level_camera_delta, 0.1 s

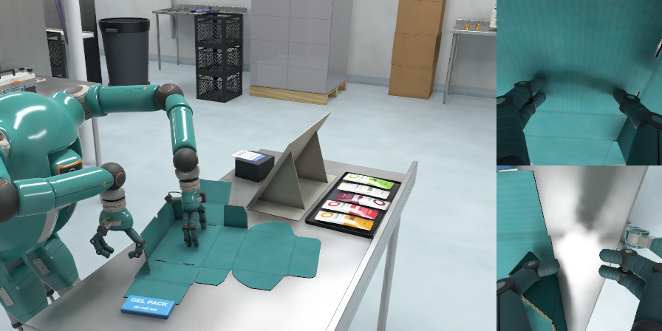R -336 753 1206, 2 100 -1, -98 2 21, 48, tips 0 -33 129, 12 32 130, -12 32 130. L -143 777 1382, 13 99 -5, 21 2 98, 94, tips 0 57 145, 12 -55 147, -12 -55 147. Base. Camera 797, 0 37 93, 100 -1 0

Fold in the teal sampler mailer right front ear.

R537498507499500496501t500500500i500500500m500500500 L500511501502500500502t500499500i500495500m500500500 B500500500
